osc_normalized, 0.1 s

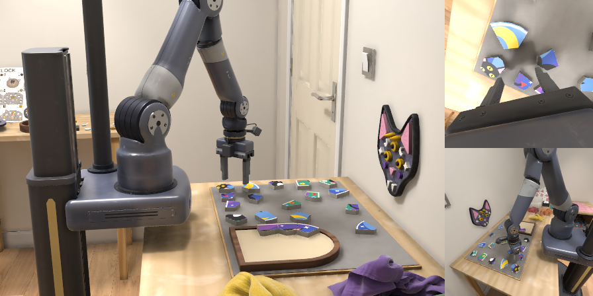R 329 228 72, 0 -1 -100, 71 -71 1, 69. Base. Camera 89 -1400 611, 12 96 -26, 99 -13 -1

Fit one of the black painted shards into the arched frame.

[-0.039, 0.095, -0.033, 0.000, -0.003, 0.119, -0.25, 0.000, 0.000, 0.000]
